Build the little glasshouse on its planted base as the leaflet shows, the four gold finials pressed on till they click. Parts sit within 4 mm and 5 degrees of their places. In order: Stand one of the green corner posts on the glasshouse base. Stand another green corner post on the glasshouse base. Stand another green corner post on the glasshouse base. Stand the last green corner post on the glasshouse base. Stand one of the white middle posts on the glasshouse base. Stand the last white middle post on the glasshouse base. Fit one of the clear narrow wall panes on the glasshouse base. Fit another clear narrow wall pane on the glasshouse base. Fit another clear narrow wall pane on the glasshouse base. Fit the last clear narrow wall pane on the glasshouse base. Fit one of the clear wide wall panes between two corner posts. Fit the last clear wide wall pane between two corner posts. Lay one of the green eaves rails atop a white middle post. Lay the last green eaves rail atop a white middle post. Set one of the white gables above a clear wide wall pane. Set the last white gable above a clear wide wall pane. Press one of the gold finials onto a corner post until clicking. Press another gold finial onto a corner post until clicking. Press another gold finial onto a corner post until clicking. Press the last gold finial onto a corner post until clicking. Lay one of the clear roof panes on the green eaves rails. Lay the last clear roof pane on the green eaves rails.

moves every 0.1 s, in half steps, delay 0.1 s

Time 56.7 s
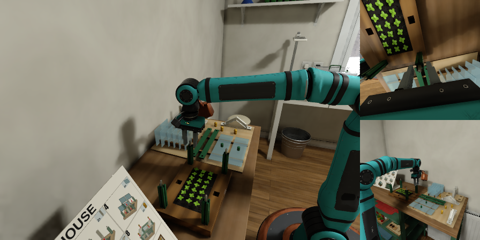C528 R503625424500600500410500543032

R509436604
R510466630
R512486643500500500503
R512498647
R511502650
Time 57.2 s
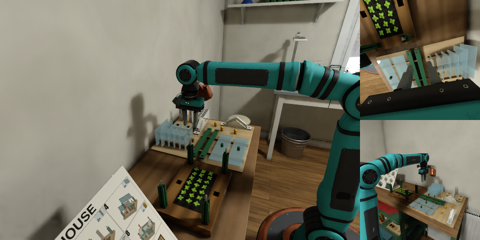C528 R504615446500600499410500543035

R511502652502498499500
R511502652
R512502651
R511502649
R513502648
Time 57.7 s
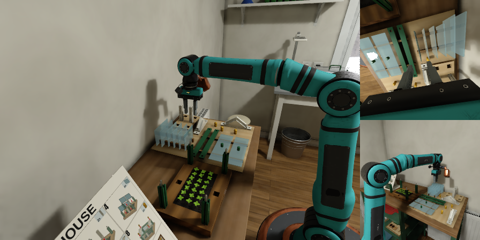C528 R506615476500600499409501542035

R511502649
R513502648
R511502644
R511502636501498502500
R508508609
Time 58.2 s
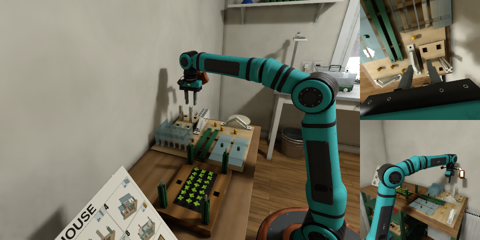C528 R508616507500600499409501542035

R506516572
R503518536502500499500
R501512513
hold
R502500499
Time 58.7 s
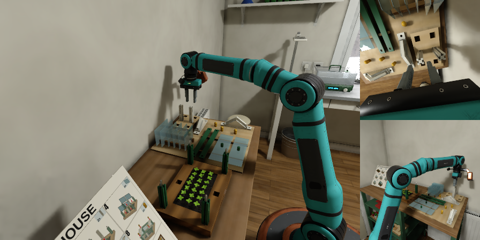C528 R509619519500600499409501541035

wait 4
R500496496
hold
hold
R500506496
R500516496
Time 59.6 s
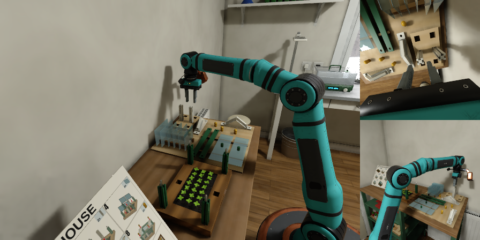C528 R509619519500600499409500541035

R500536496
R501550497
R501552497
R501546497
R501532497
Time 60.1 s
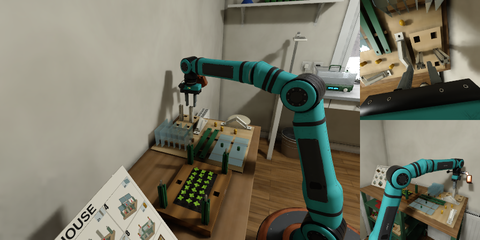C528 R509627519500600499409501541035

R501522497
R501512497
hold
hold
R501496497501500502465
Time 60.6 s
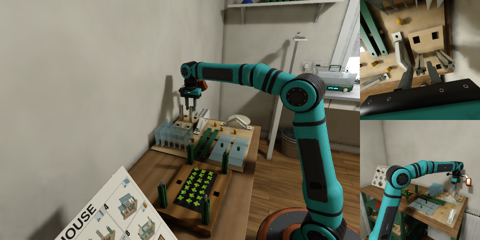C528 R509632519500600499409500541035

hold
hold
hold
hold
hold
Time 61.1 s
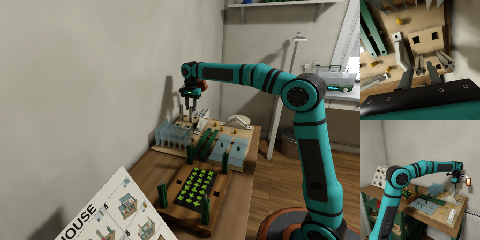C528 R509632519499600500409500541035

hold
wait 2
R501486497
R501470497
R501448497
R503428497
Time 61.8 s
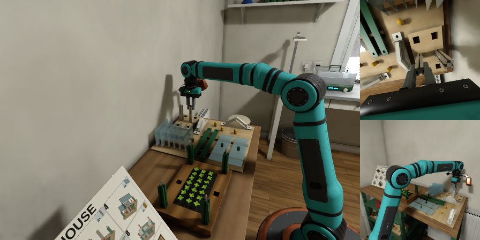C528 R509630519500600500409500541019

R503404497
R500384491
R491376471
R484382444
R472414409
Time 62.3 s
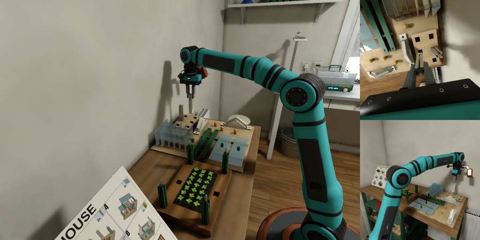C528 R508610517499600500409500541019

R465446382
R462478366
R461492360
R465500358500502500500
R466502357
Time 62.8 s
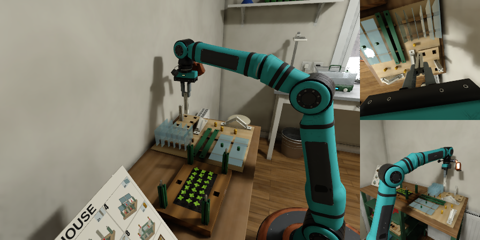C528 R501601493500600500409500541019

R468502356
R470500355
R472502354
R476502354
R478502354
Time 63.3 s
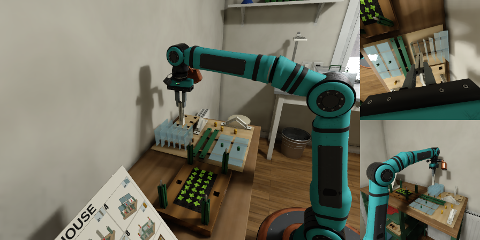C528 R494602464500600500409500542019

R483500354
R487500354
R490502355
R492502354498502501500
R493502353
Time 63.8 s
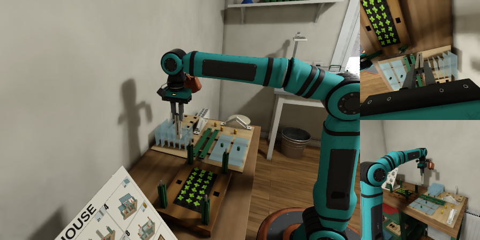C528 R491603435500600501409500542019

R496502354
R500506356
R502526364
R503548377
R503576408
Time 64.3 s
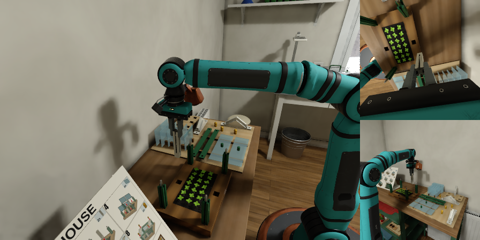C528 R490606406500600500410500543019

R501592442
R501586473
R502564490
R504534498
hold
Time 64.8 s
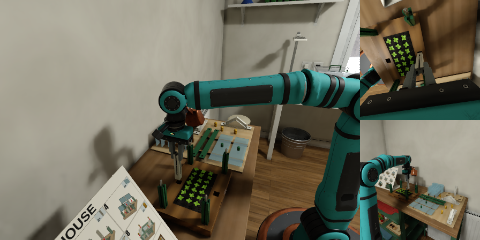C528 R490622395500600500410500543019

hold
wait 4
R502498504
hold
hold
hold
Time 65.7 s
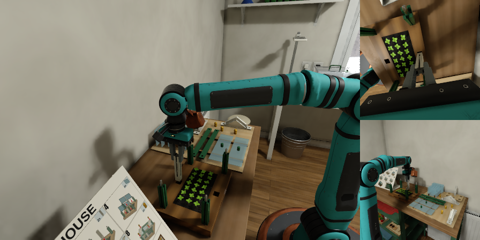C528 R490623396500600500410500543019

R503496501
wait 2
R503506501
R502514499
R502522499
R502526499
R504532498
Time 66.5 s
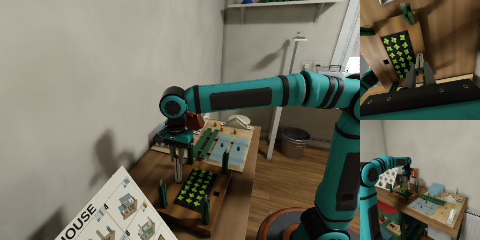C528 R490626396500600500410500543019

R503534501
R503530501
R503520501
hold
hold
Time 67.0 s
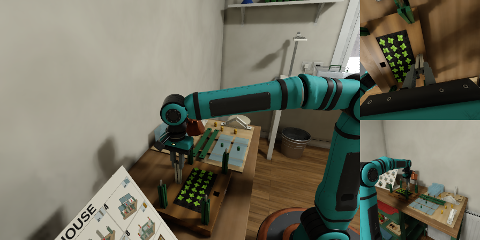C528 R490632396500600500410500543019

hold
hold
R503498501500500500513
hold
hold
R502498499
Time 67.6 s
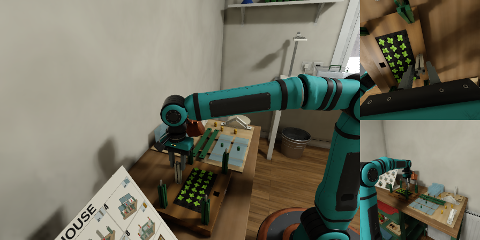C528 R490632396500600500410500543032

R502490499
R502478499
R502456504
R503432512
R504426538
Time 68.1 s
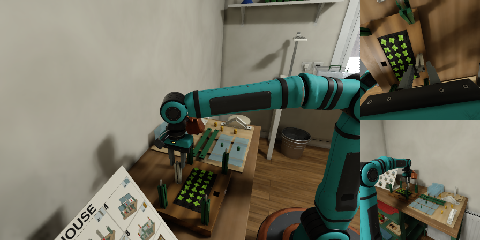C528 R490628396500600500410500543032

R505440575
R506462612
R507480636
R506486645
R507488647
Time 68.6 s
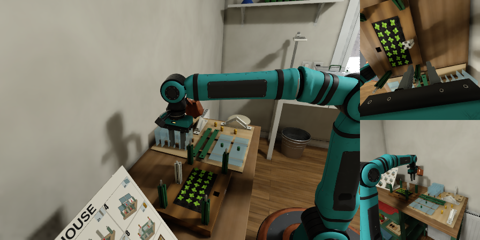C528 R491619414500600499410500543032

R508488649502500499503
R508488649
R508488649
R508488649
R508488649
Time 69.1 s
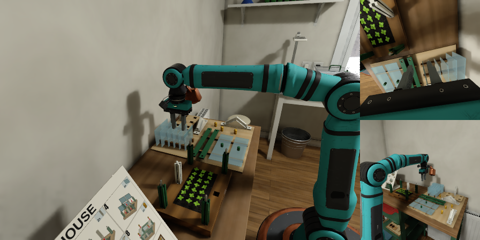C528 R492617444500600499410500543035

R508490649
R505490648
R507490647
R507488647
R507488647
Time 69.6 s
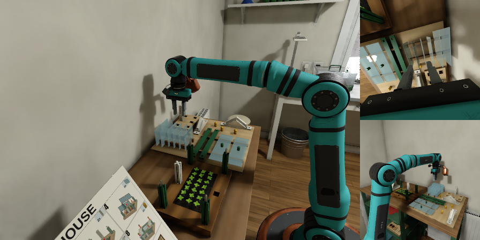C528 R493615474500600499410500543035

R507488647
R507490647503498501500
R507490647
R506488645
R505498636
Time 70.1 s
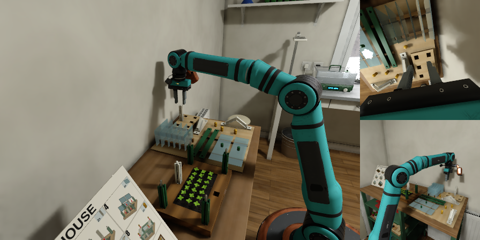C528 R494613502500600500409500542035

R506514623
R505530592
R503536556
R502530523
hold
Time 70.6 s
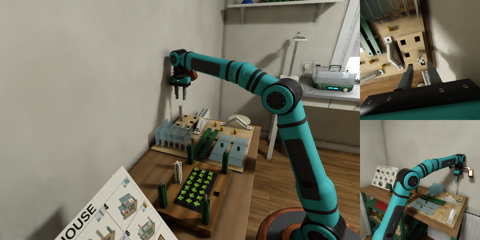C528 R494617526500600500409500542035

R502506499
hold
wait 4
R500496496
hold
hold
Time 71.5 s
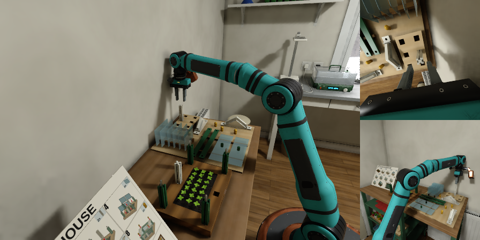C528 R494619526500600500409500542035

R500506496
R500516496
R500536496
R500550496
R503552497
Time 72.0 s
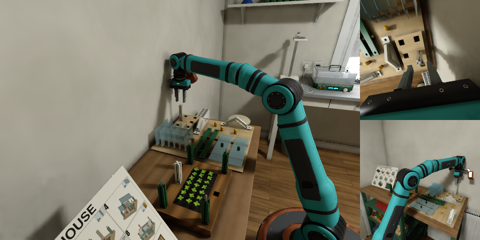C528 R494622526500600500409500542035

R503546497
R503532497
R501522497
R501510497
R501504497
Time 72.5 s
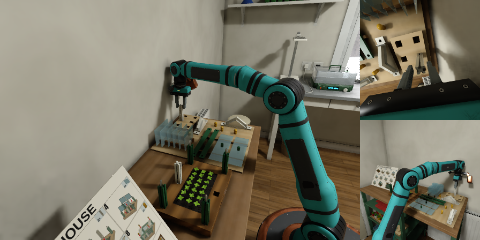C528 R494631526500600500409500542035

hold
R501498497500500500465
hold
hold
hold
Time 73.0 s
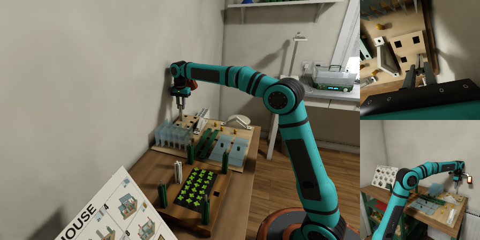C528 R494632526500600500409500542019

R501494497
R501484497
R501470497
R501448497
R501430497
R501402497
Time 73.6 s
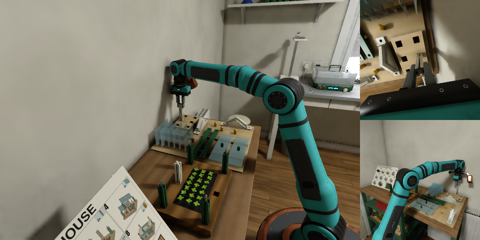C528 R494629526500600500409500542019

R503384492
R508376470
R513382441
R520412405
R526444380
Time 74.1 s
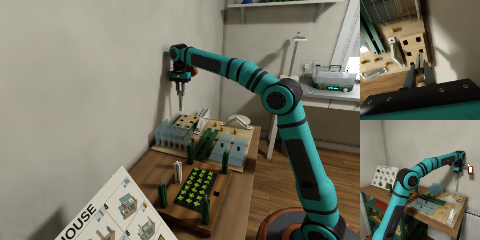C528 R495608522500600500409500542019

R529476363
R531492358
R530498356
R530500356
R530500356
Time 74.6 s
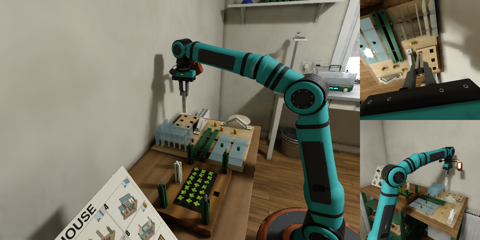C528 R500601496500600500409500542019

R529500354
R529500354
R532500355498502501500
R530500356
R531500358
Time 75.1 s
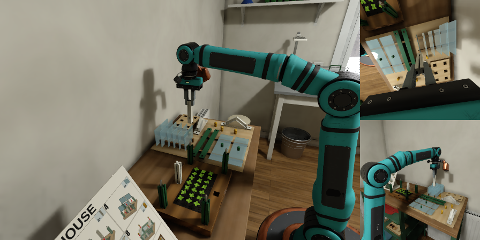C528 R505602470500600501409500542019

R529500356
R532500357
R532500357
R531500357
R531500357
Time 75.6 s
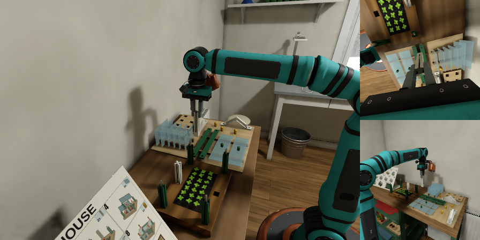C528 R512602438499600500410499543019

R531500355
R531500357
R530500357
R530502357
R528506358
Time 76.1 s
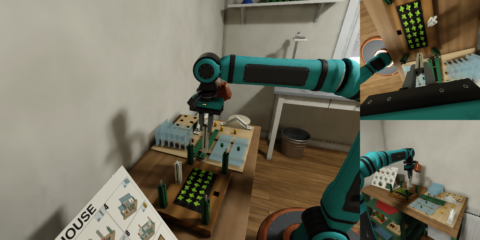C528 R517603412499600500410499543019

R528524365
R526548379497500499500
R519576409
R513592443
R507584472
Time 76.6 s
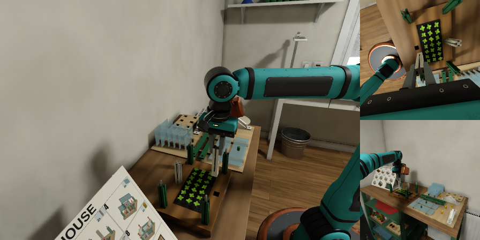C528 R523610383500600500410500543019

R504564489
R503534496
hold
hold
hold
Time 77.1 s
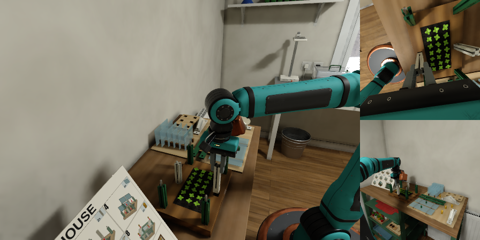C528 R524623379500600499410500543019

hold
hold
hold
R504498503
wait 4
R502506499502500499500
R502514499
